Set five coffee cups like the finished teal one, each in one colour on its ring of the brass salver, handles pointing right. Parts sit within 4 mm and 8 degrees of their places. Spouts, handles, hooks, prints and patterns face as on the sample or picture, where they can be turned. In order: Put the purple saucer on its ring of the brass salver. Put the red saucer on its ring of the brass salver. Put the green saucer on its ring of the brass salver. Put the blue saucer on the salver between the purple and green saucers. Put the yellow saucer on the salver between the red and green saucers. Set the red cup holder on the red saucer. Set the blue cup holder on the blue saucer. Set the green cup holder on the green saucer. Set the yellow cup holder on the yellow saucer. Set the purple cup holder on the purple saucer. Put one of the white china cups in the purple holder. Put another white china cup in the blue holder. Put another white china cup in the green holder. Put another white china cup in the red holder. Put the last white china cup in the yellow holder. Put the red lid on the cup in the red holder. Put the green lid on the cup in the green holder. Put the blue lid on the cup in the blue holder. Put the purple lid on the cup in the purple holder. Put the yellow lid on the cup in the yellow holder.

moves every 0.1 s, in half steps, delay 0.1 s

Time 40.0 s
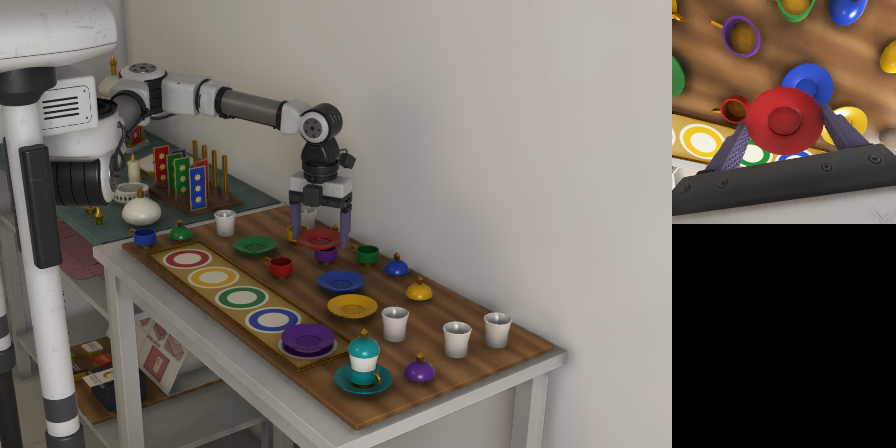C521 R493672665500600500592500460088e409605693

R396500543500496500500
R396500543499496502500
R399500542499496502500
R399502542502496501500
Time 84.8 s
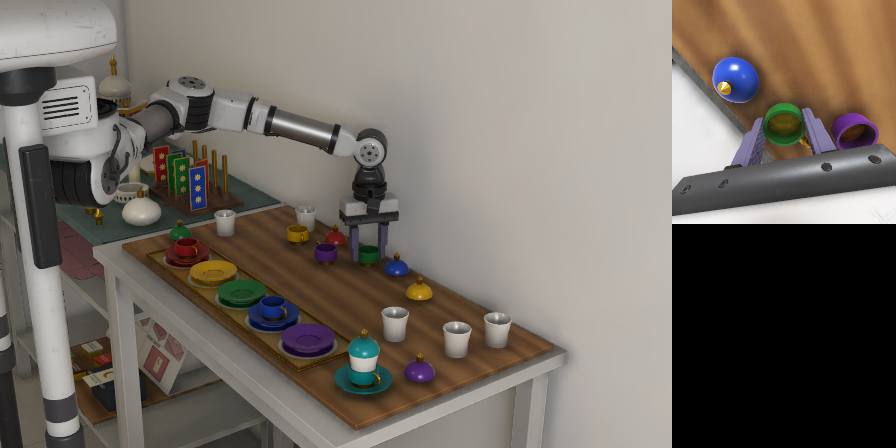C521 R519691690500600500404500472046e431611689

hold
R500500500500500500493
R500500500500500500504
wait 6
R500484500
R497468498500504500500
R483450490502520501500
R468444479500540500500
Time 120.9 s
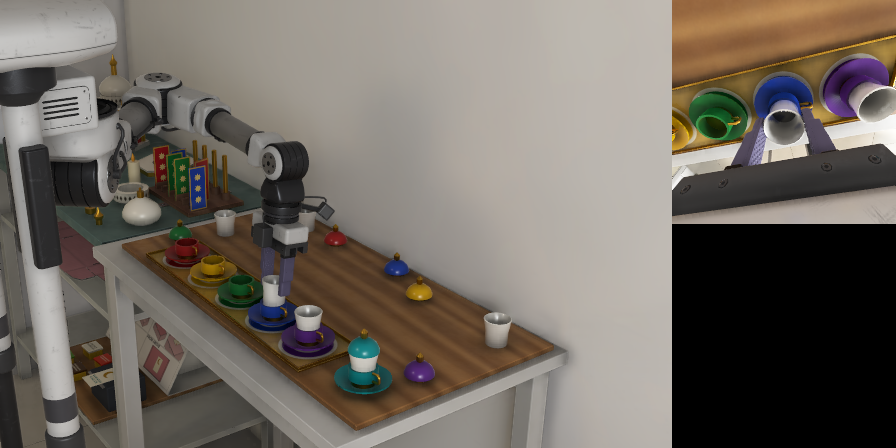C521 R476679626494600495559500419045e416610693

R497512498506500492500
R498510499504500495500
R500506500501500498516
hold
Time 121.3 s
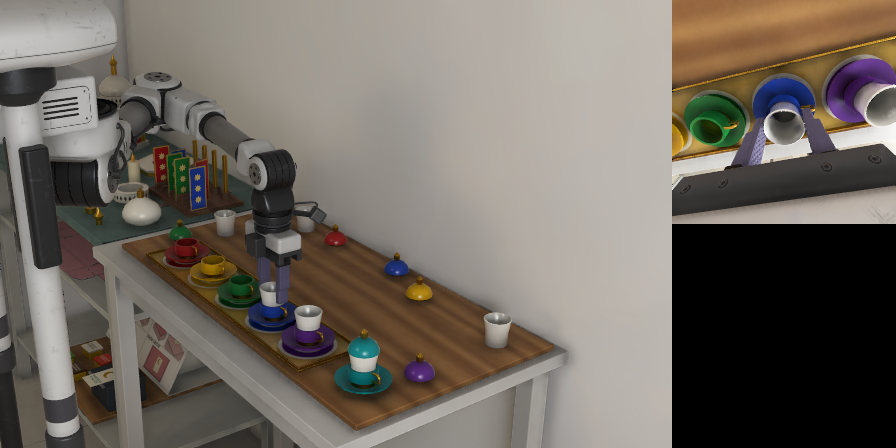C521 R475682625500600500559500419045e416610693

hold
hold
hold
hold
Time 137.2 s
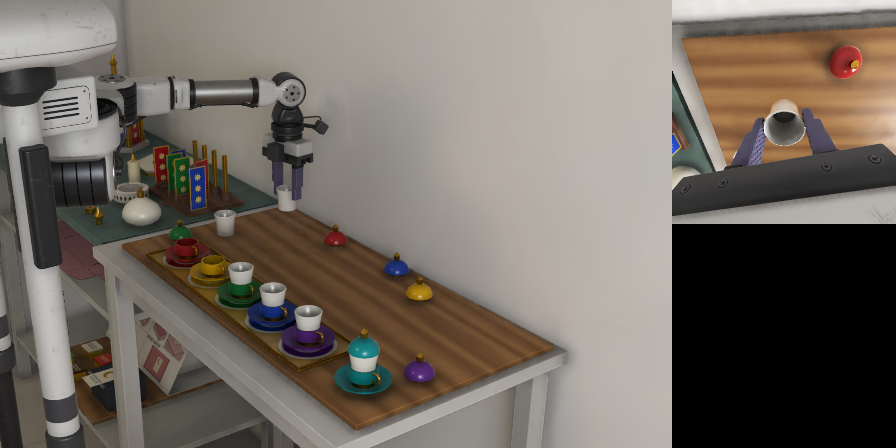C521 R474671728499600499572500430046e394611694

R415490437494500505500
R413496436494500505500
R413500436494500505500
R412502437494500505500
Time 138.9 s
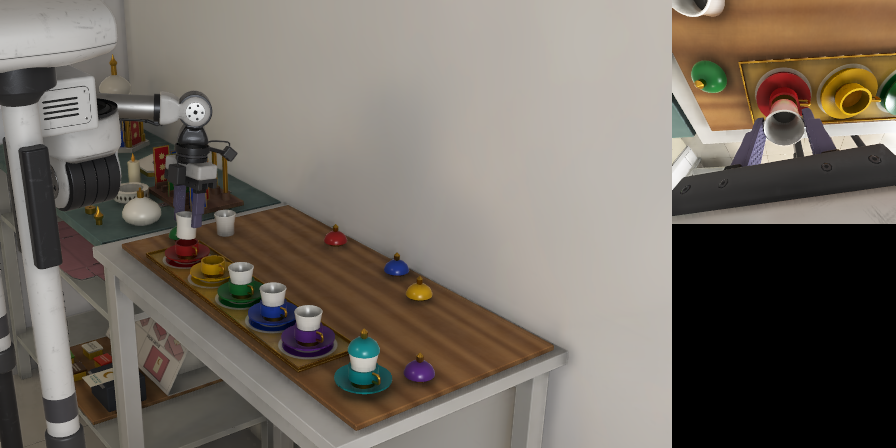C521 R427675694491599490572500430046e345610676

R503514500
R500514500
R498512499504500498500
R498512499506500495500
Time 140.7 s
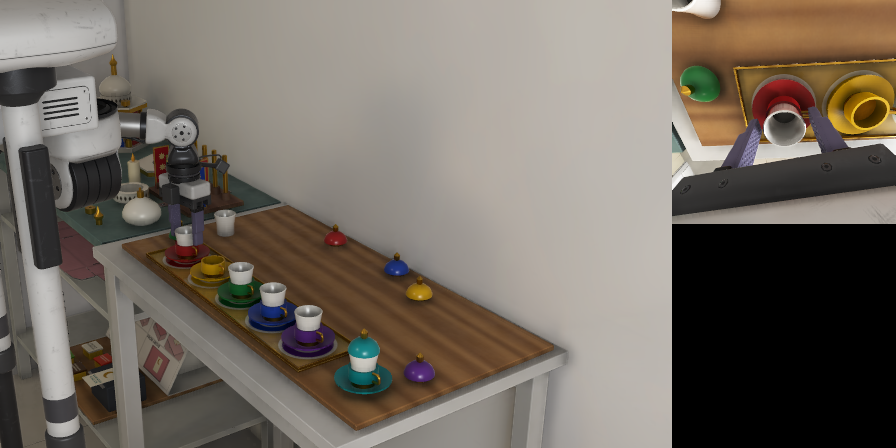C521 R427683693500600500572500430061e339615671

R500472500
R502456504
R505450514
R514456535
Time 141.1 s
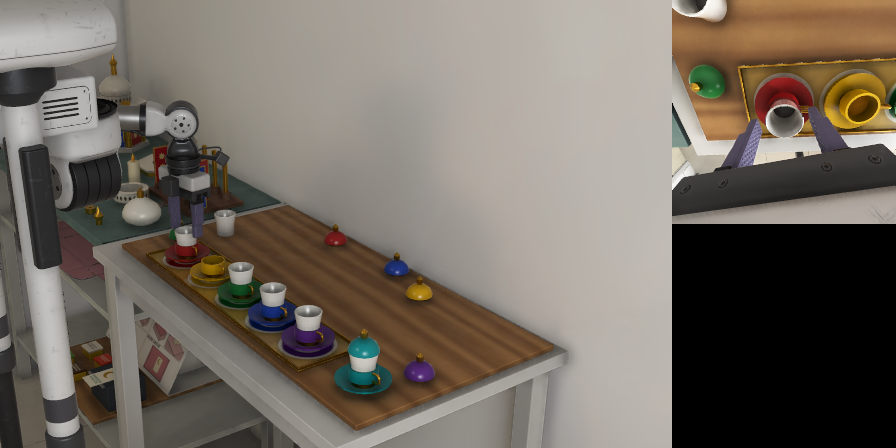C521 R427677694500600500572500430061e339612671

R526466559
R535480578
R538492590
R538504593
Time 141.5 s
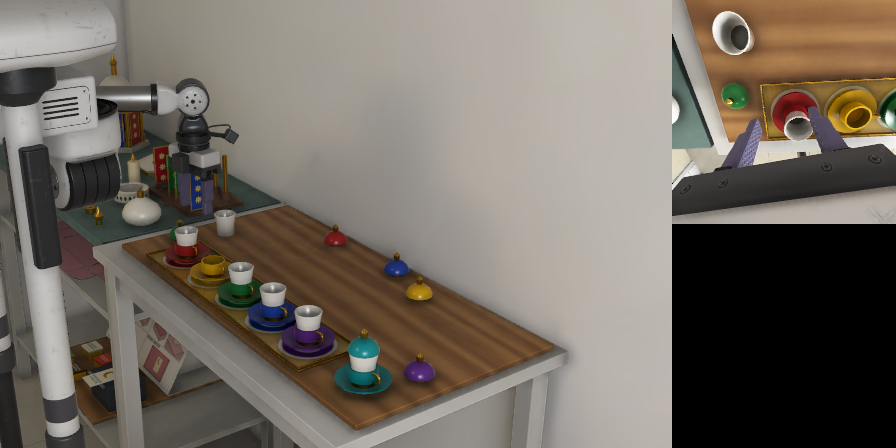C521 R432670705500600500572500430061e346609676

R538512590
R533526579
R527540565
R518538543
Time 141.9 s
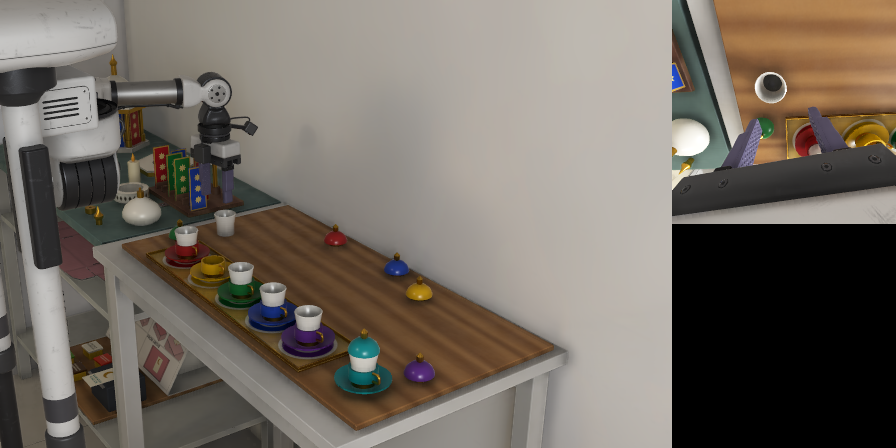C521 R440672724500600499572500430061e359611684

R509530524
R504516511
hold
R500500500
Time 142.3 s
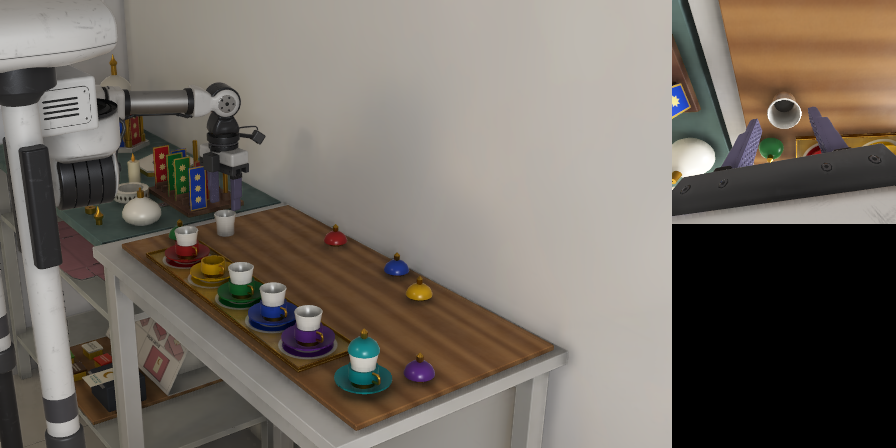C521 R443678730500600499572500430061e364614687

hold
hold
hold
R500516497
R498532496
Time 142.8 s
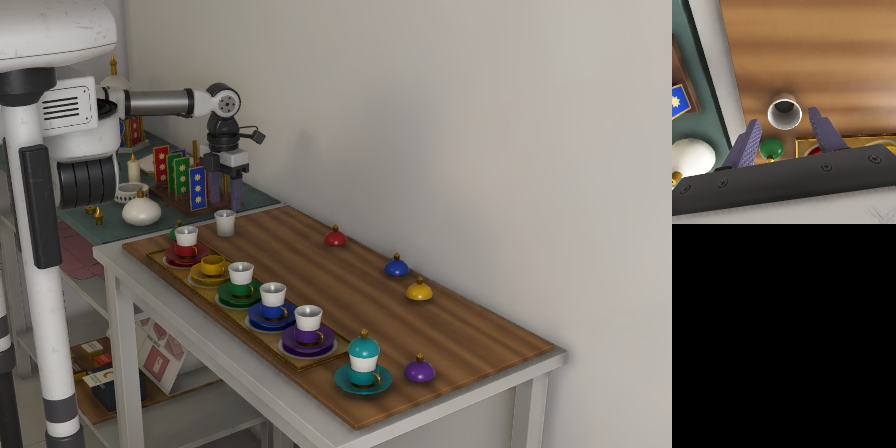C521 R443679731500600500572500430061e363614686

R498538499e497526500
R500534500
R500524500
R500514500
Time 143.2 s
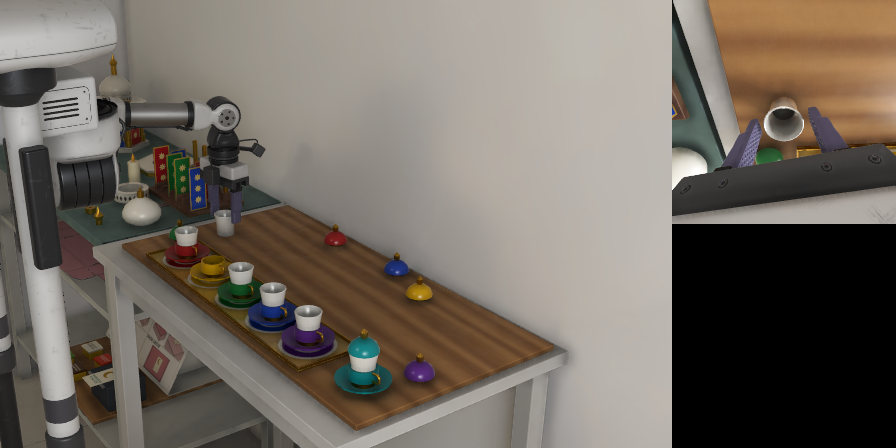C521 R442686730500600500572500430061e363618686

hold
hold
R500500500500498500479
hold
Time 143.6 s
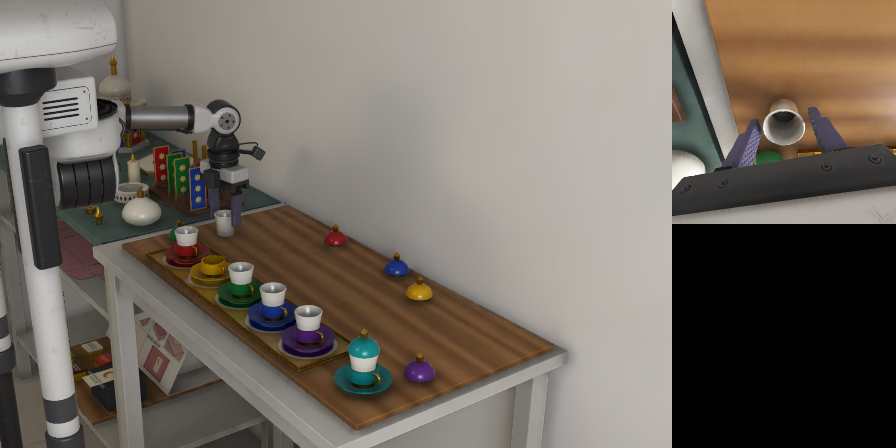C521 R442687730500600500572500430061e363619687

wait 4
R500500500500500500494
hold
hold
R501486498
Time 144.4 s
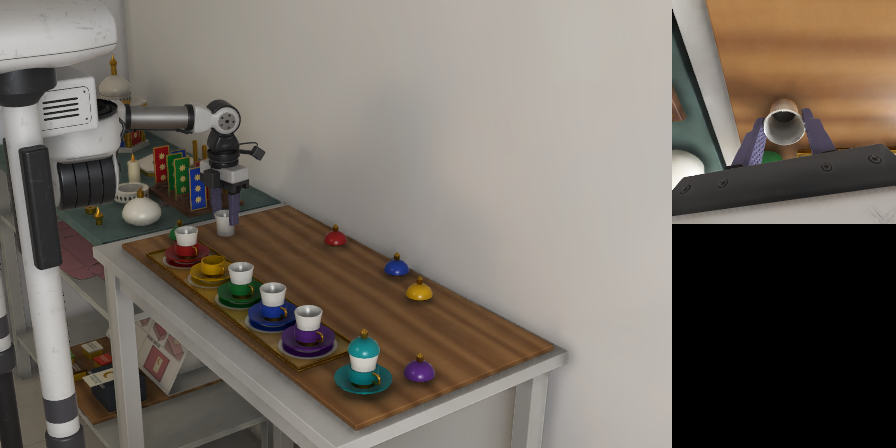C521 R442687730500600500572500431045e363619687

R501470496
R500452487
R500440473
R500440446499502502500
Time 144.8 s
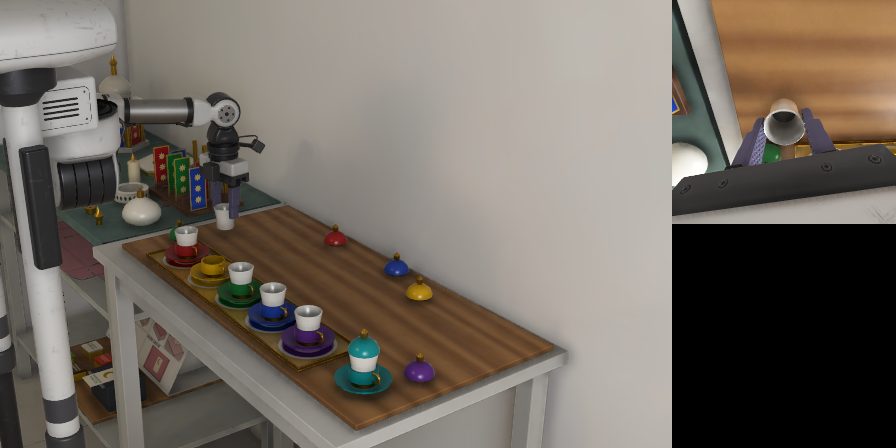C521 R442681729500600500572500431045e362616686

R501452421495500504500
R502468407494500505500
R502482400494500505500
R502494397494500505500
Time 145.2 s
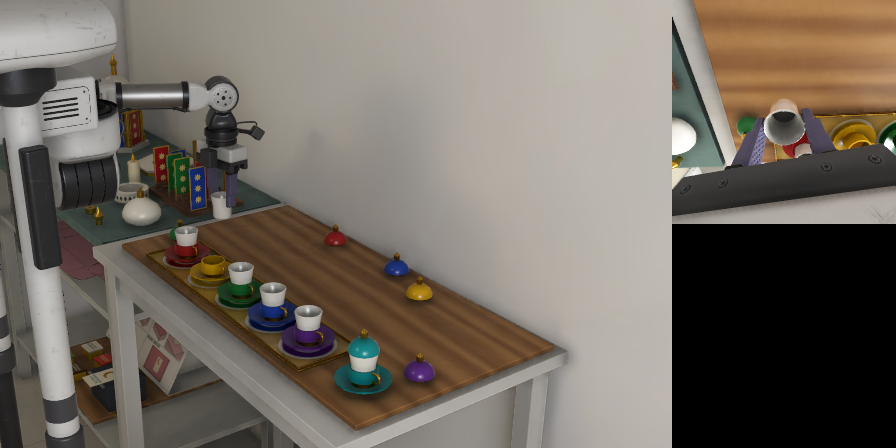C521 R443671713498600498572500431045e359610684

R502498397492500507500
R502502397492500507500
R503506398494500505500
R502510407494500505500
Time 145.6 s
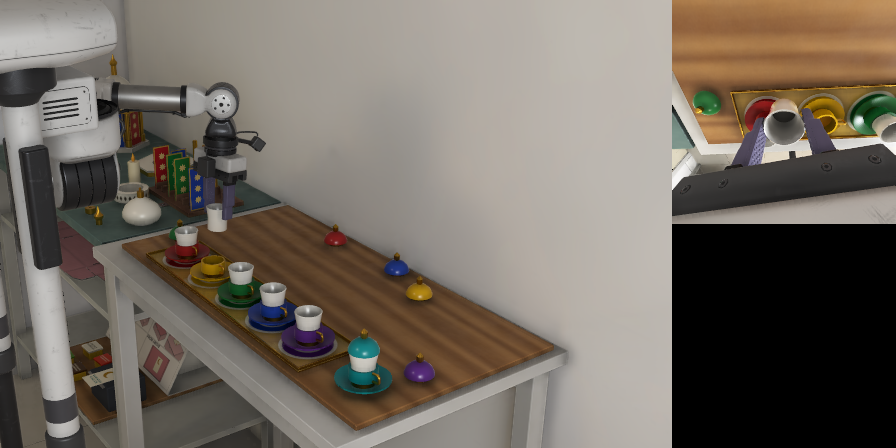C521 R443670691493600494572501431045e357607683

R502514420492500504500
R501516441
R501516461
R501512481
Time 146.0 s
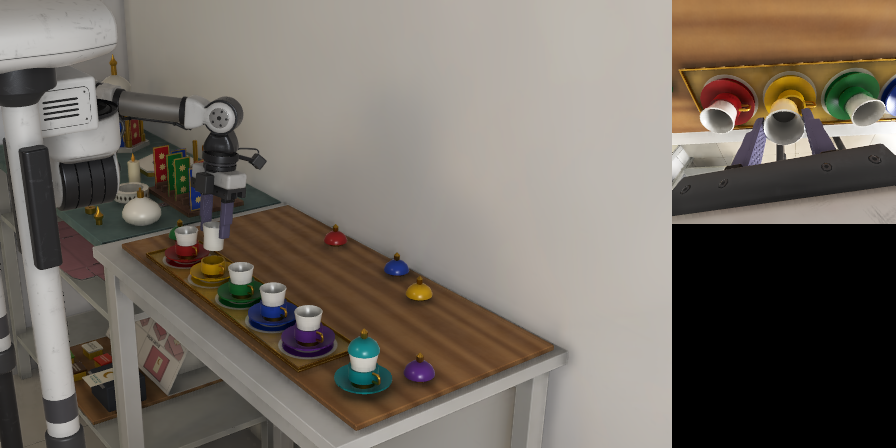C521 R443673674491599490572500431045e358608684

R501508496
hold
hold
hold
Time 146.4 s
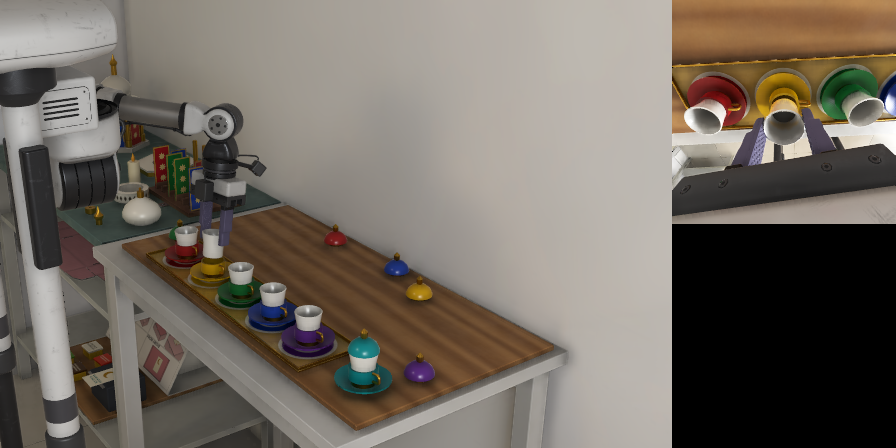C521 R444675672491599490572500431045e359609684

R500504500
R501508498
R501512498
R500512500e499516502
R500512500504500498500e496512499
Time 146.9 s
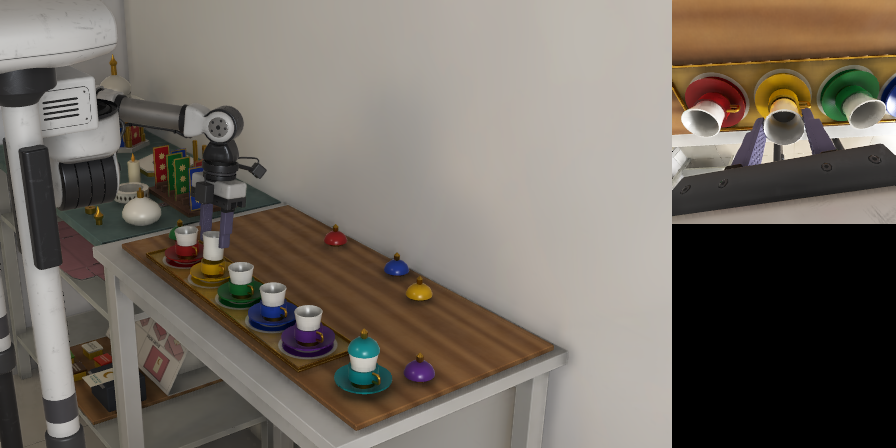C521 R444676671491599490572500431045e359610684

R498514499506500495500
R497514498510500490500
R497514498511500488500
R498514496510500490500
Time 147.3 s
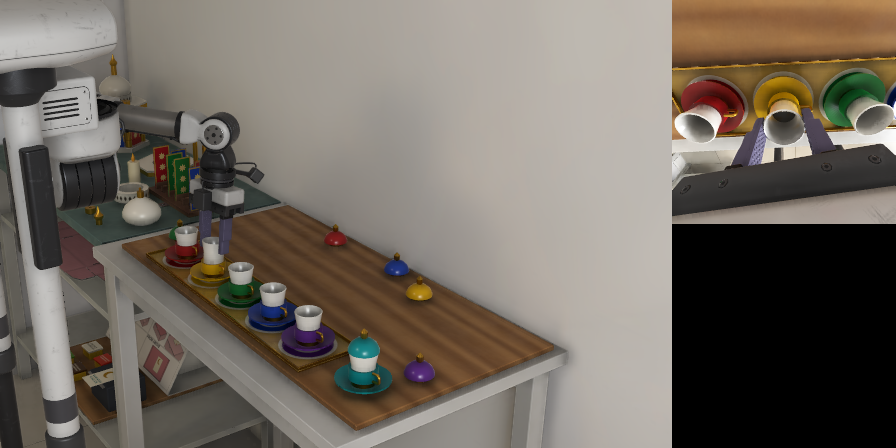C521 R443679671495600494572500431045e357612683

R500514497508500493500
R498510499
R498506499501500498516
hold
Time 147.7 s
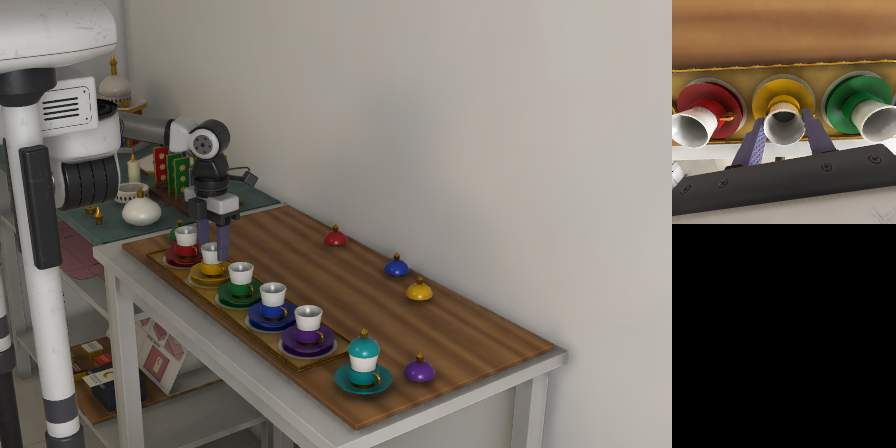C521 R443682671500600500572500431045e353614681

hold
hold
hold
hold
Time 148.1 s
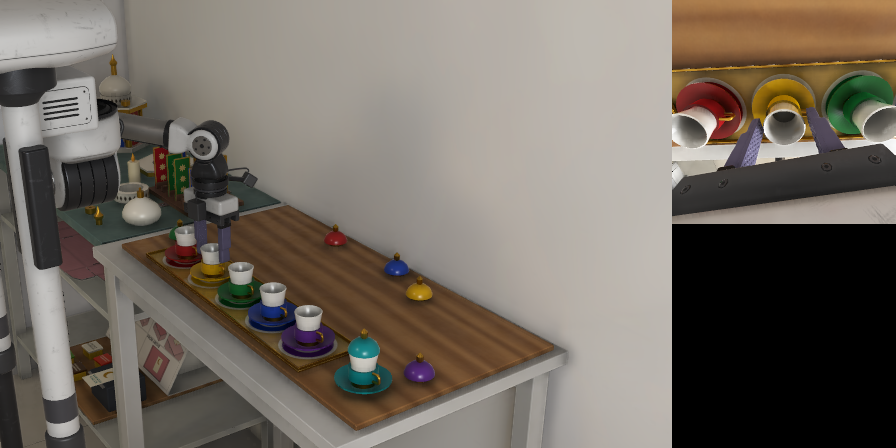C521 R443682671500600500572500431061e353614681

hold
hold
R500484500
R502468501
R510460507
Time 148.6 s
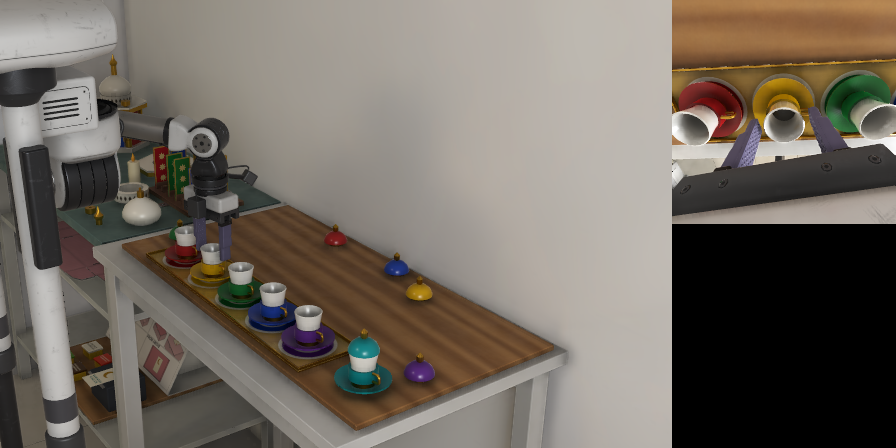C521 R443680671500600500572500431061e353613681

R520460517500500500468
R545466536
R568476553
R582486563
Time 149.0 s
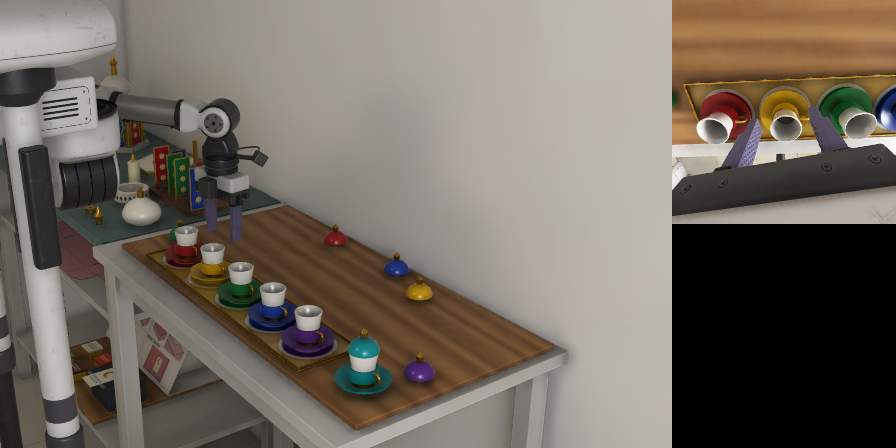C521 R450672676500600500572500431061e358609683

R589492568
R590496569
R590498569
R590502569
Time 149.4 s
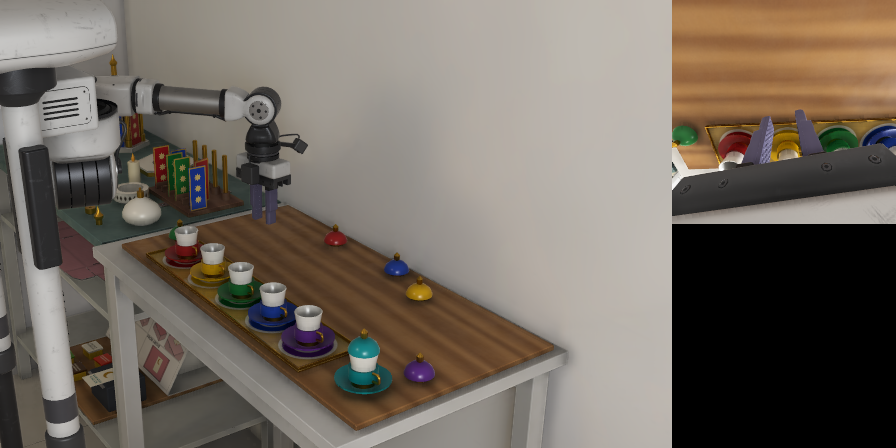C521 R469670691500600499572500431029e376608691

R590504569
R589510571
R588518570
R581528562
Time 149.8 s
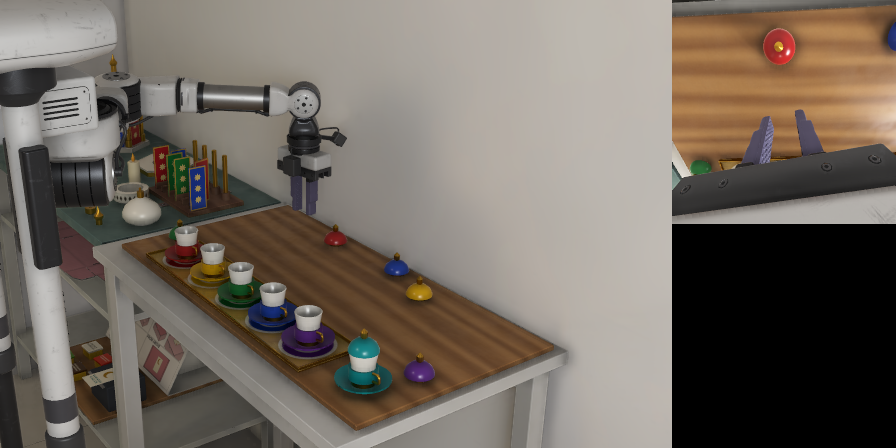C521 R489672706500600499572499431029e396610694

R571532555
R551530542
R533526527
R515516513
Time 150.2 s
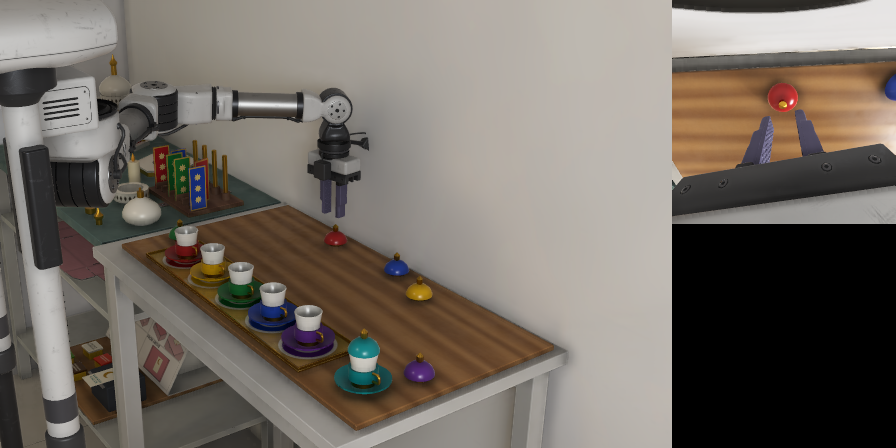C521 R502678716500600499572499431029e414614693

hold
hold
hold
R498514499
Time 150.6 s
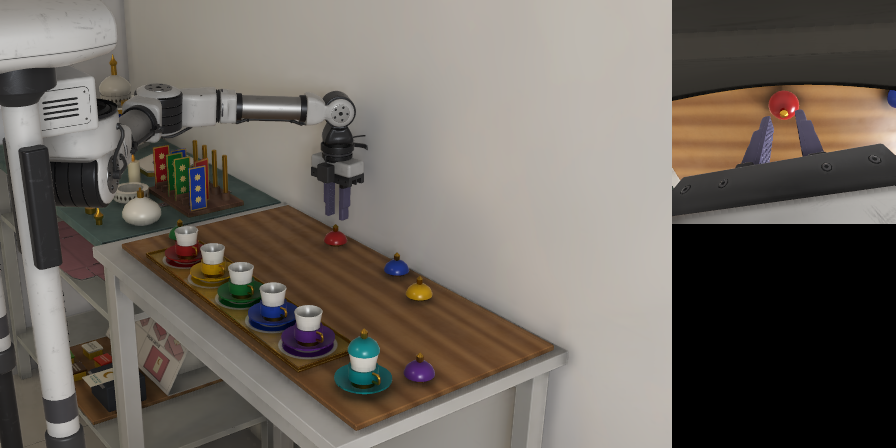C521 R503679717500600500572500431029e416615693

R498528499
R498536499
R500534500
R500524500
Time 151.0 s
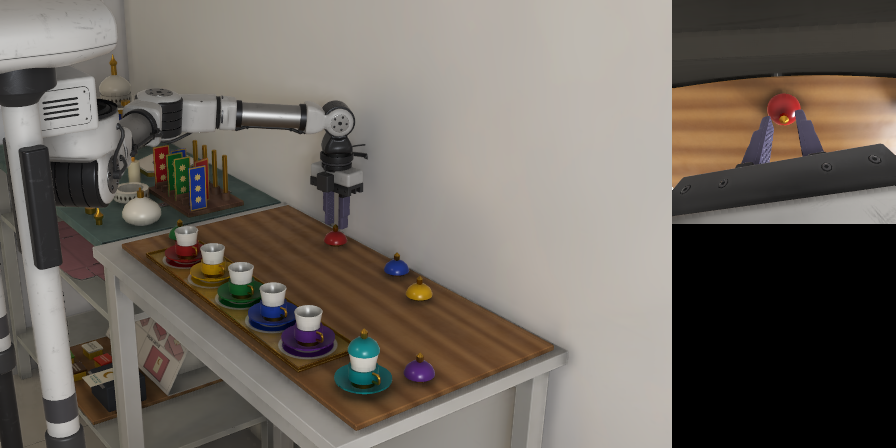C521 R503685717500600500572500431029e416617693

R500512500
R500506500
R500502500
hold
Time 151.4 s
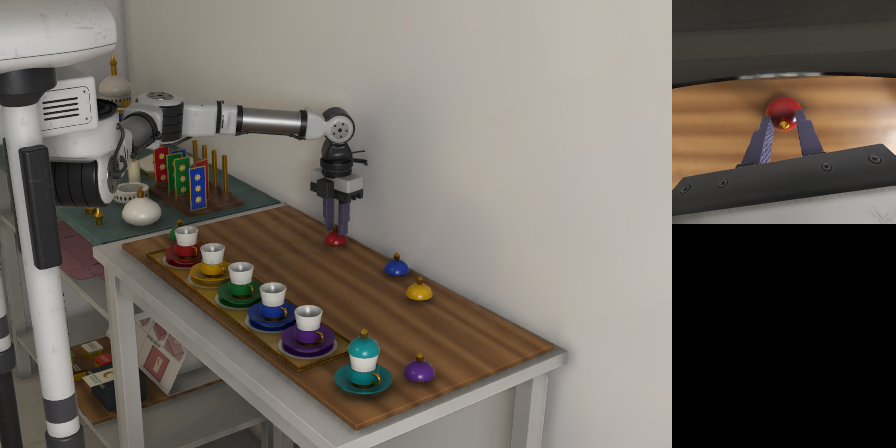C521 R503688717500600500572500431029e416619693

R500498500500500500478
hold
R500500500
hold
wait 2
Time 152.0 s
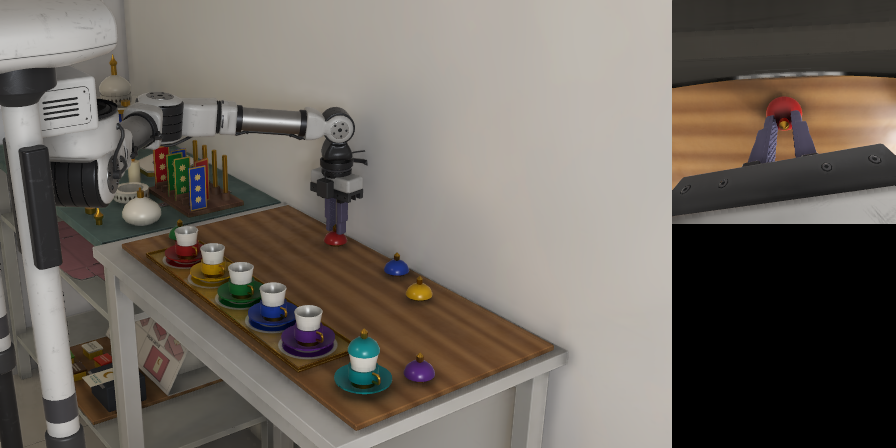C521 R503687717500600500572500431012e416619693

hold
hold
R500486500500500500496
R498468499
R490444497
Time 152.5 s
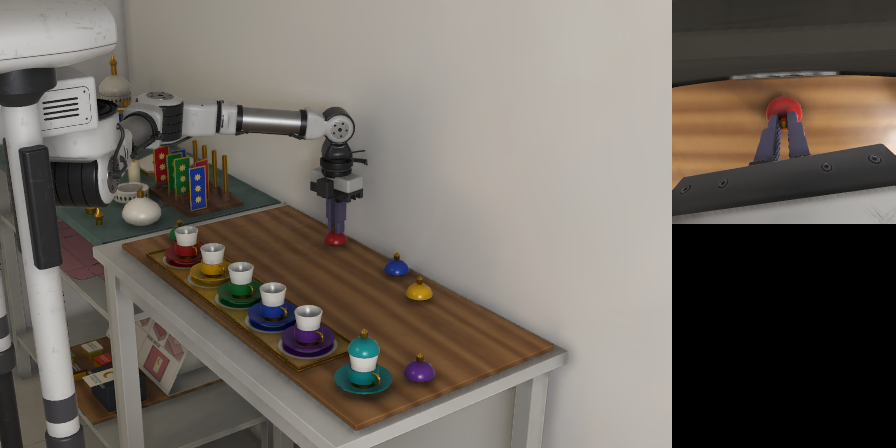C521 R503687717500600500572500431011e416619693

R479428495
R458422489
R437428481e435464504
R419442475e416476503
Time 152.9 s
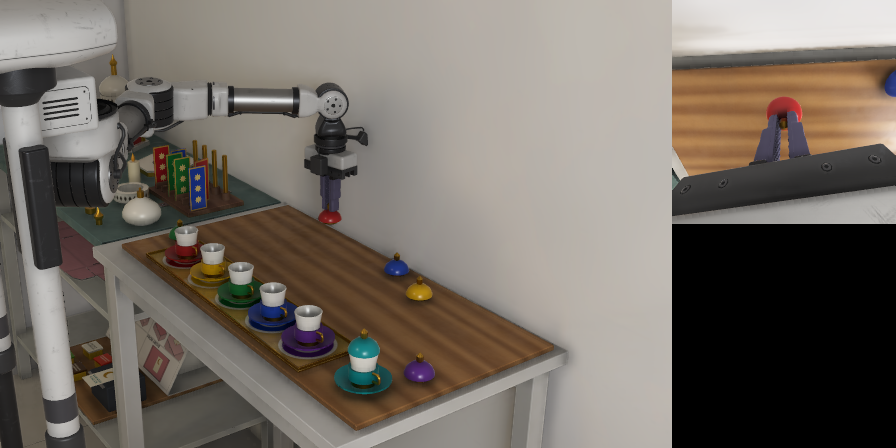C521 R498672715501600500572500431010e410611694

R409460472499500502500
R403476470
R399486468
R398494467
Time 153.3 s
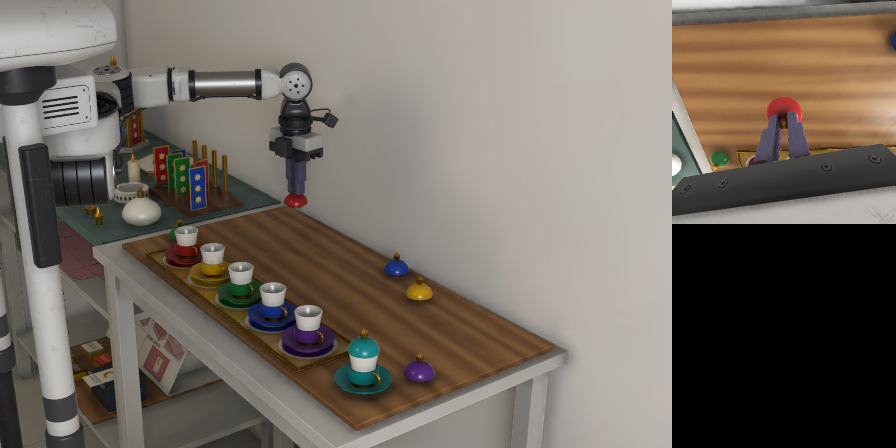C521 R479663710500600501572500431010e390606693

R399498468
R399502468
R399504468
R399506468
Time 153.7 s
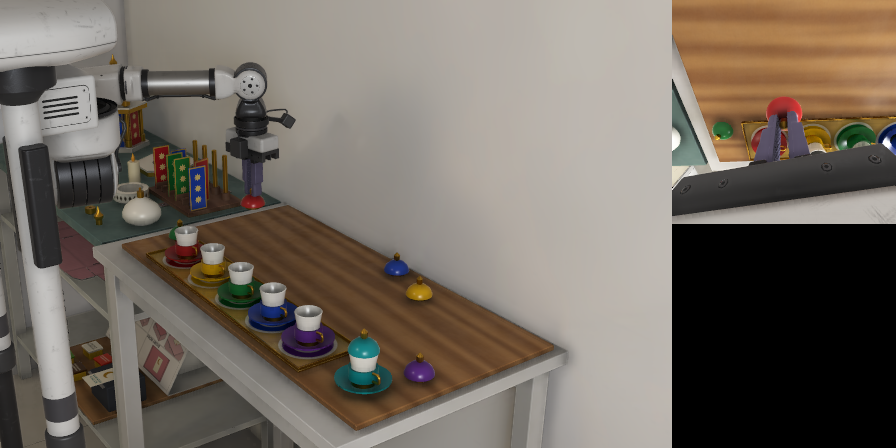C521 R457662703500600501572500431010e368605688

R399508468
R407514471
R419518475
R441518482
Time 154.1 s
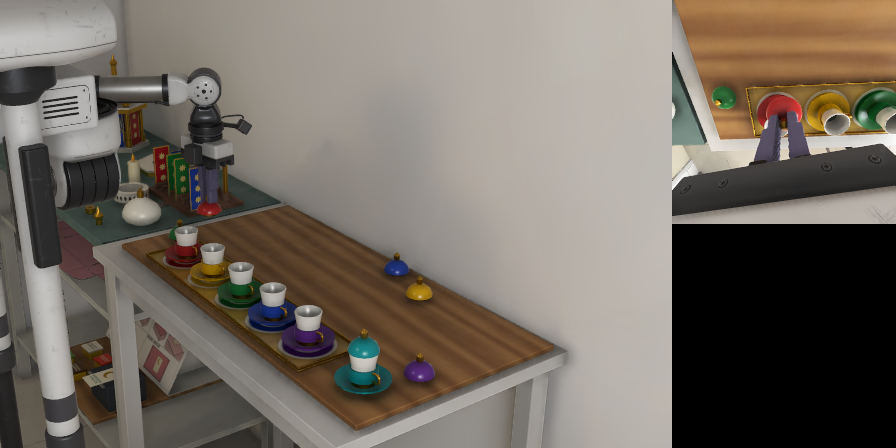C521 R436664696500600501572500431010e347607677

R462516487
R482514494
R494508498
R500504500
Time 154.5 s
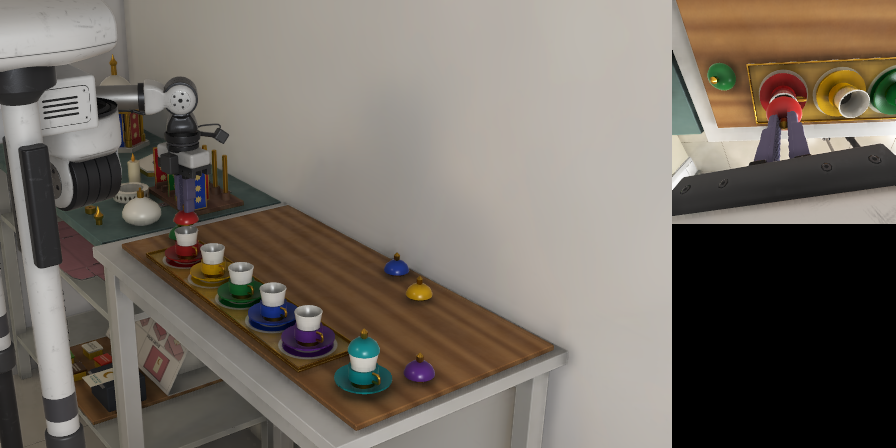C521 R427667693500600500572500431010e339609670

hold
R500500500
hold
R500502500
R499508502
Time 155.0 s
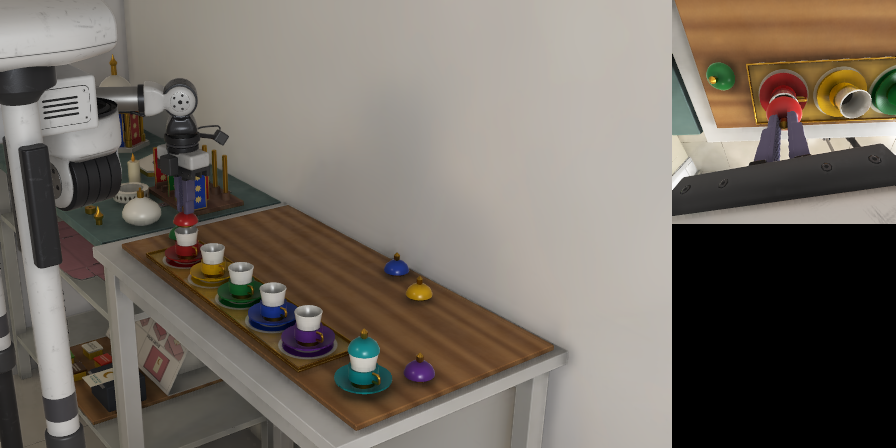C521 R427668693500600500572500431010e339609670

R499516502
R499520502
R500518500
R500512500
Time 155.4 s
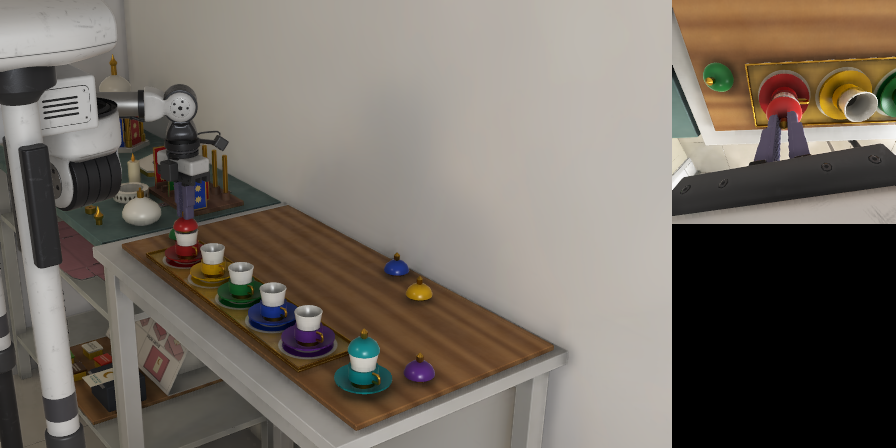C521 R427671693500600500572500431010e339610670

R500508500500500500519
hold
hold
hold
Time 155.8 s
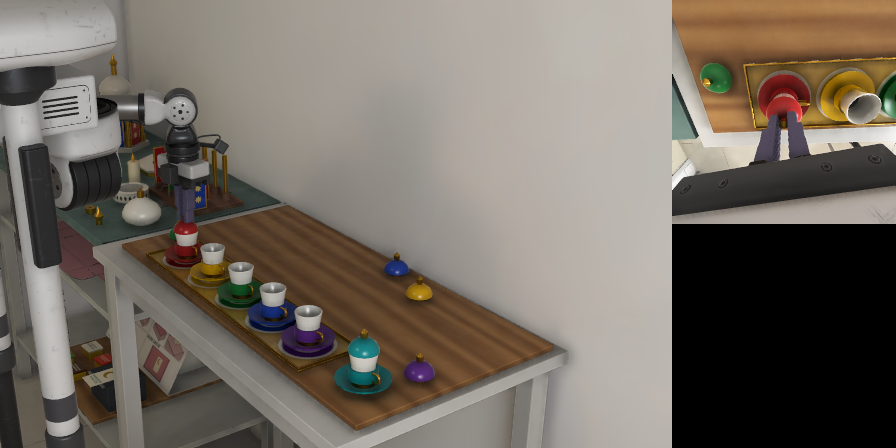C521 R427672693500600500572500431010e339611670

hold
hold
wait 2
R500486500
R500472500
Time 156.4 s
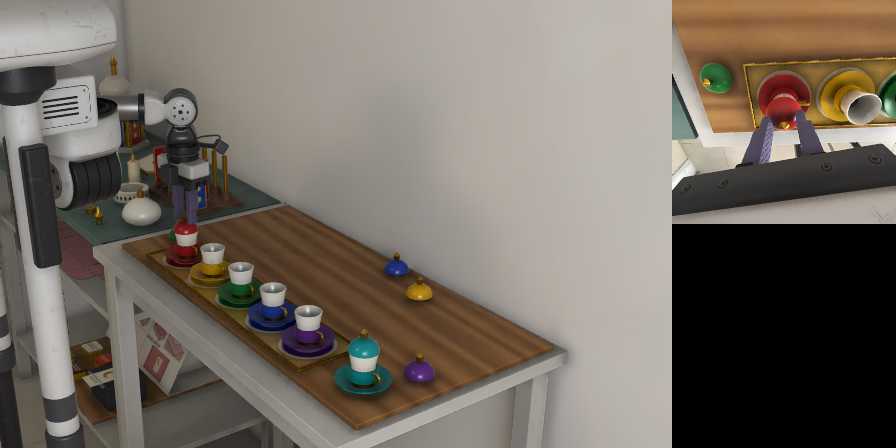C521 R427673693500600500572500431029e339611670

R500462503
R498460509
R491470528500498500500
R485480554500496500500
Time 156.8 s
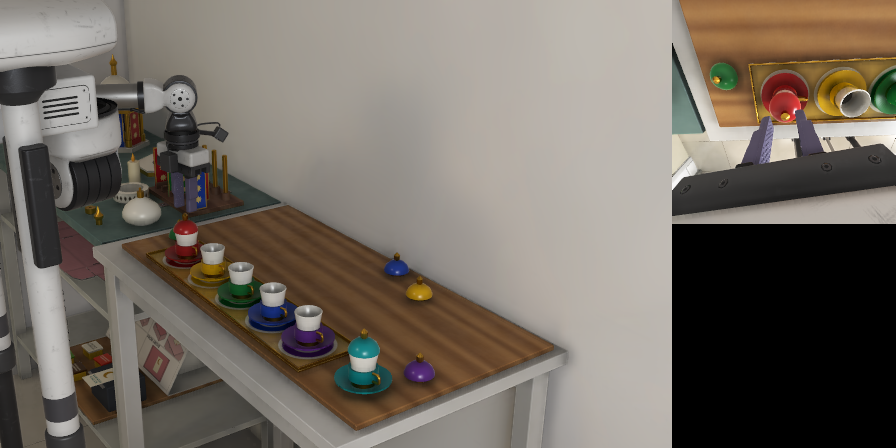C521 R427665694500600500572500431029e339608670

R480490575500494500500
R477500585500492500500
R477520582500492500500
R481540573500494500500
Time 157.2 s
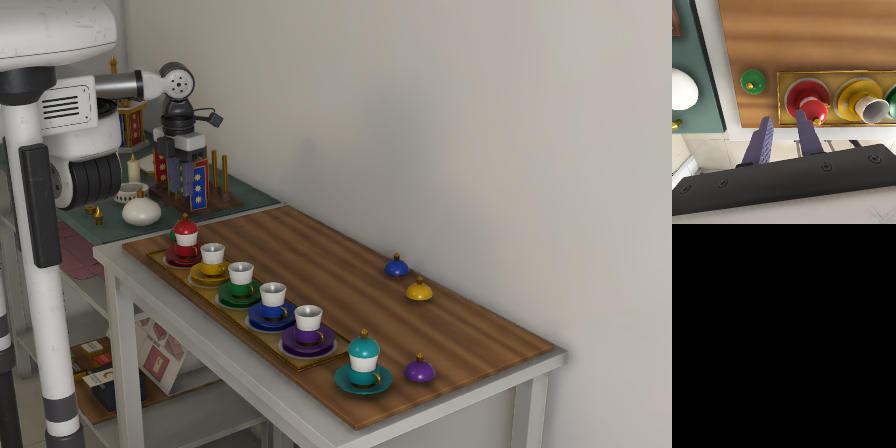C521 R422663709500600500575500434029e340607671

R487558555502496501500
R490566537503496500500
R493556522
R496538512
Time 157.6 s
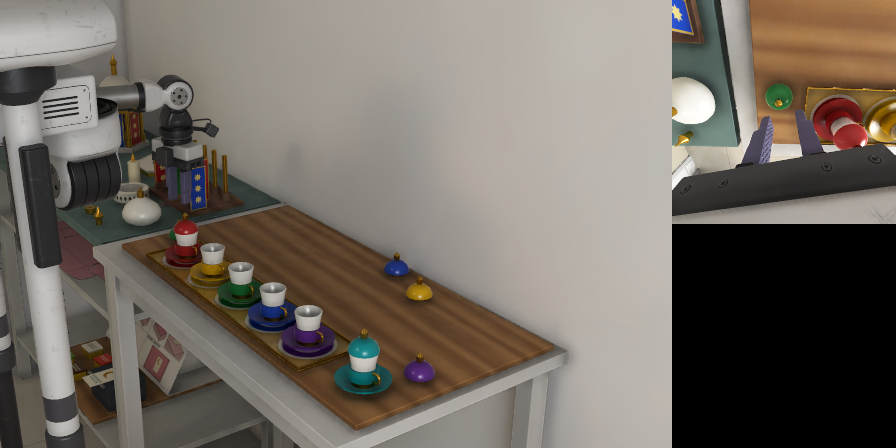C521 R419674721500600500577500437029e342613673

R499518504500500500500
hold
hold
hold
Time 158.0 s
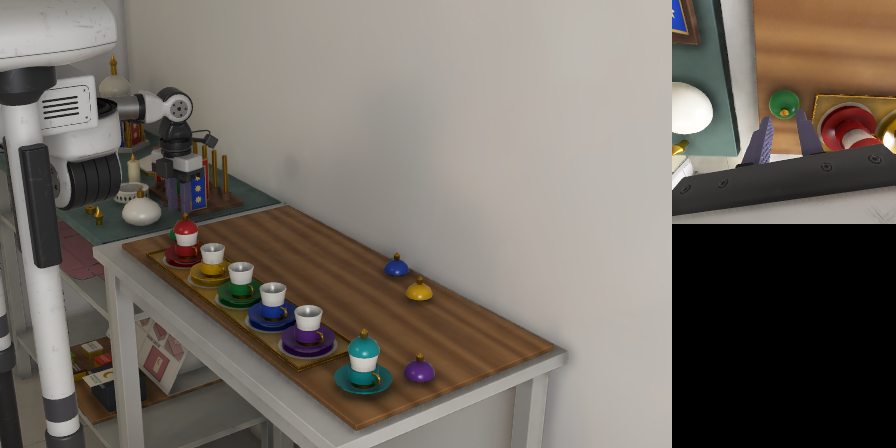C521 R419679723500600500578500437029e342616674

R500514500
R501530498
R501536498
R500532500
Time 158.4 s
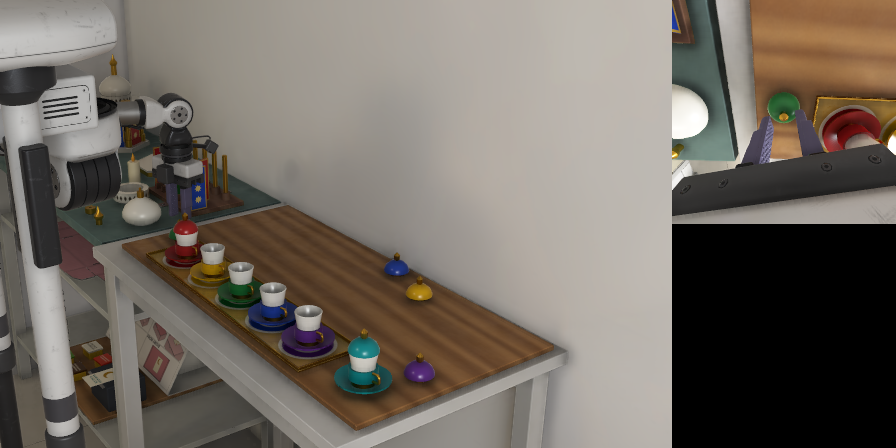C521 R419683723500600500578500437029e342617674

R500524500
R500514500
hold
hold
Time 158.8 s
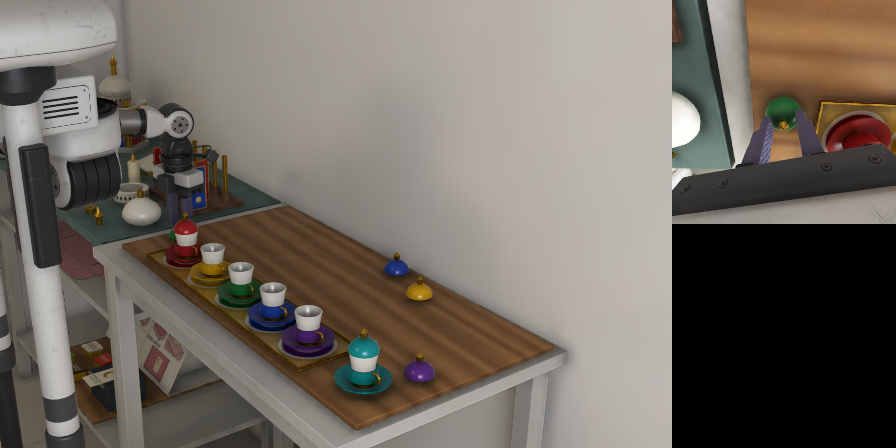C521 R419688723500600500578500437029e343620674

R500500500500500500478
hold
hold
hold
hold
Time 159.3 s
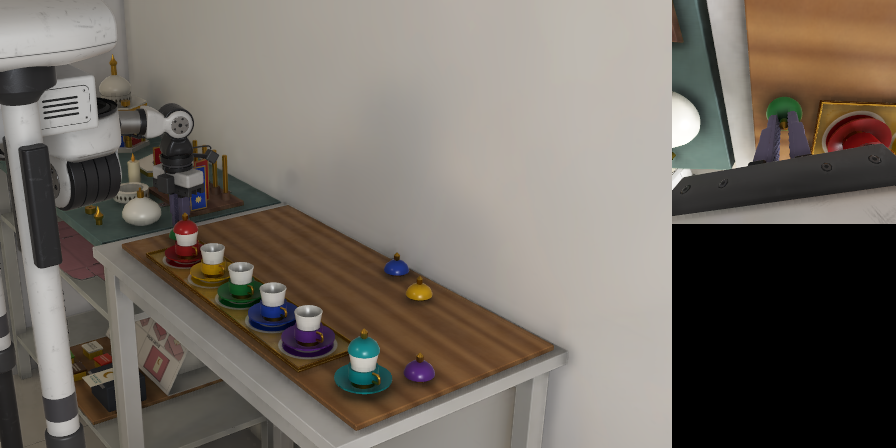C521 R419688723500600500578500437011e343620674

hold
R500500500500500500496
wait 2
R500484500
R500466500e497486500
R500440500
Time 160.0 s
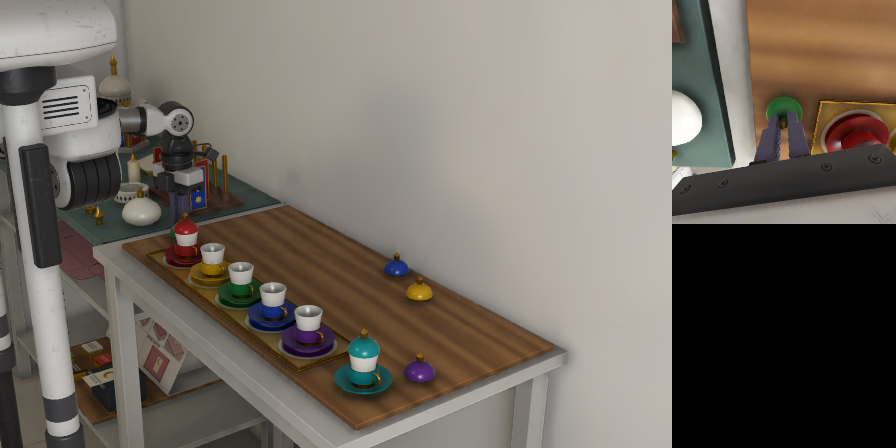C521 R419685723500600500578500437010e343619674

R502420497
R507406483
R517406467
R530420445
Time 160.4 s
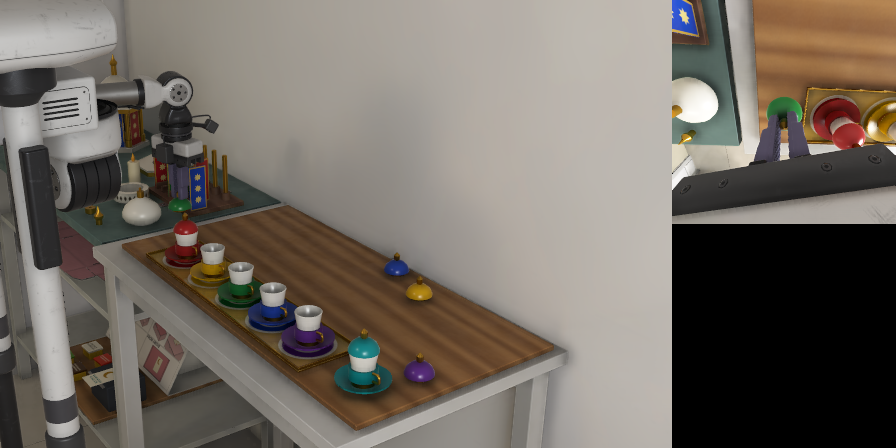C521 R420668720500600500578500437010e342611673

R542438427
R546458414
R548472408
R550484405
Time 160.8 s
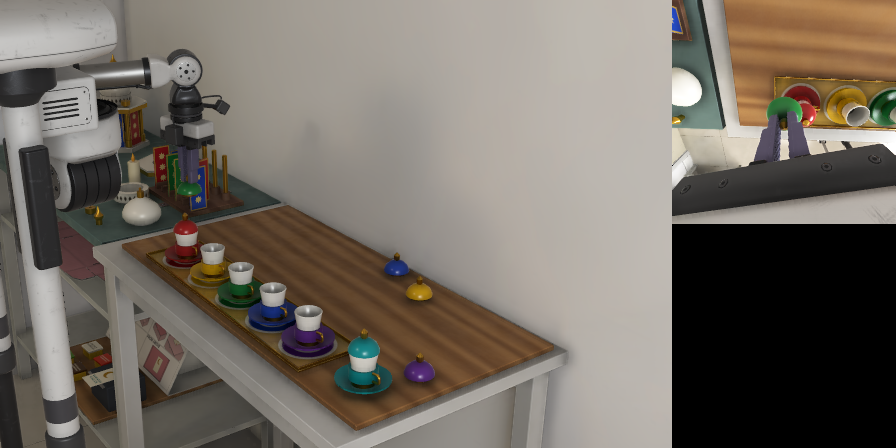C521 R429655704500600501578500437010e343603673

R553494405
R554498403
R551502404499500502500
R551506404
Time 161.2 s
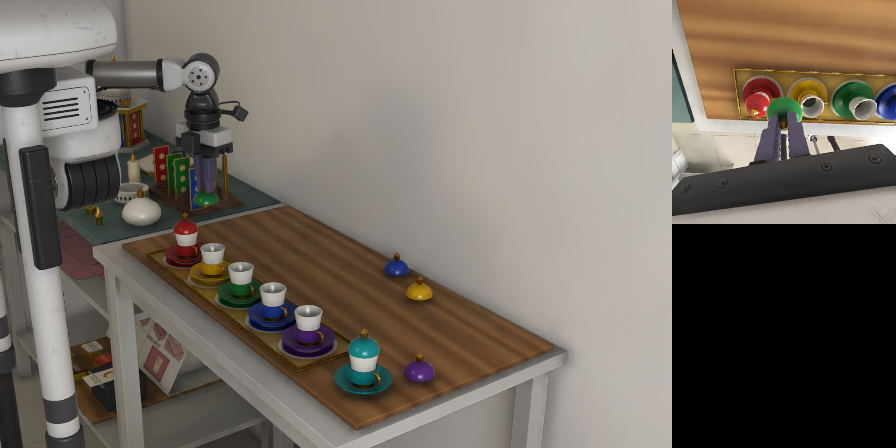C521 R440654683500600501578500437010e348599676

R553510405
R552518406
R549528410
R543538418
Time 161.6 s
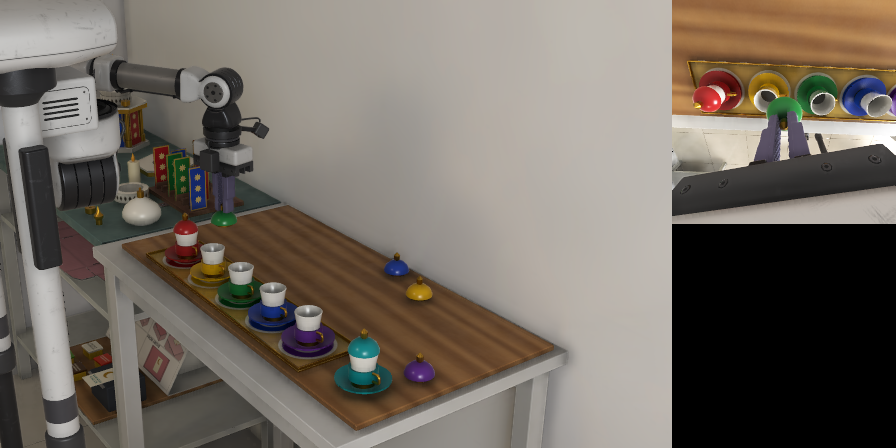C521 R451657662499600500578501437010e361595683

R537544430
R527540450
R517532470
R508520486
